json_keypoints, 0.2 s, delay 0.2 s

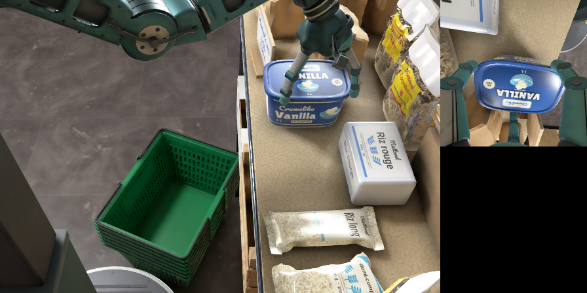R 255 -543 1065, 0 0 -100, 39 92 0, 142, tips 0 -77 154, 69 40 153, -70 40 153. Camera -433 -352 1684, 64 0 -76, -1 -100 -1
{"arm": {"points": [254.9, -543.4, 1184.8, 224.0, -618.1, 1064.8, 286.3, -468.9, 1064.8], "thumb": [0.0, -77.3, 153.7], "index": [69.0, 39.9, 152.7], "middle": [-69.7, 40.2, 152.8]}}

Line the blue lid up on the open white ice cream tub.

{"arm": {"points": [254.7, -543.0, 1182.7, 223.8, -617.6, 1062.8, 286.1, -468.7, 1062.7], "thumb": [0.0, -78.6, 153.9], "index": [70.3, 40.0, 152.6], "middle": [-70.7, 40.2, 152.8]}}
